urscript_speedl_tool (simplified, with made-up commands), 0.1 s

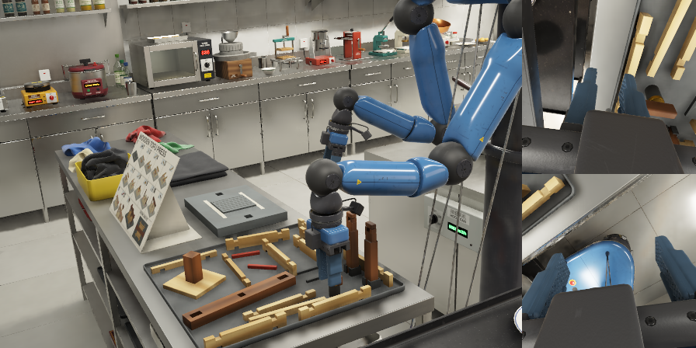R 172 557 1713, -26 97 -1, -4 0 100, 94. L 105 602 1110, 1 100 -2, -43 3 90, 27. Base. Camera 719, -2 31 95, 100 7 0

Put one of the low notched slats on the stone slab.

right: speedl(in_tool([0.000, 0.000, 0.000, 0.00, 0.00, 0.00]), a=5)
right: rq_move(0)
left: speedl(in_tool([0.047, 0.236, 0.100, 0.02, 0.00, -0.09]), a=5)
left: rq_move(182)
set_base([0.000, 0.000, 0.00])
